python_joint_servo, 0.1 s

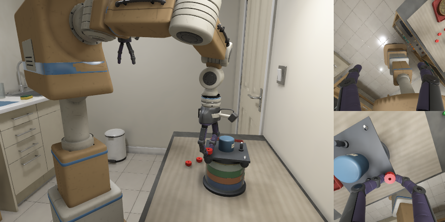R joints 76 80 -97 109 -71 -9 -71, 266 -484 169, 0 1 -100, -99 -14 0, 18, tips 0 -17 146, 0 18 147. L joints 127 13 -96 105 -83 36 -88, 327 117 444, 0 0 -100, 0 -100 0, 126, tips 0 75 146, 0 -74 147. Torso joints 672. Base. Camera -247 -875 467, 63 73 -25, 76 -65 -2
right.servo_j([1.328, 1.405, -1.694, 1.903, -1.232, -0.151, -1.235])
right.gripper.move(0.018)
right.move_thumb(0.000, -0.017, 0.146)
right.move_index(0.000, 0.018, 0.147)
left.servo_j([2.222, 0.231, -1.668, 1.831, -1.454, 0.625, -1.534])
left.gripper.move(0.126)
left.move_thumb(0.000, 0.075, 0.146)
left.move_index(0.000, -0.074, 0.147)
torso.move(0.672)
base.move(0.000, 0.000, 0.000)

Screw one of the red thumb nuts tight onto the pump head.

right.servo_j([1.296, 1.404, -1.656, 1.905, -1.238, -0.156, -0.736])
right.gripper.move(0.003)
right.move_thumb(0.000, -0.005, 0.141)
right.move_index(0.000, -0.003, 0.139)
left.servo_j([2.222, 0.232, -1.669, 1.831, -1.454, 0.625, -1.535])
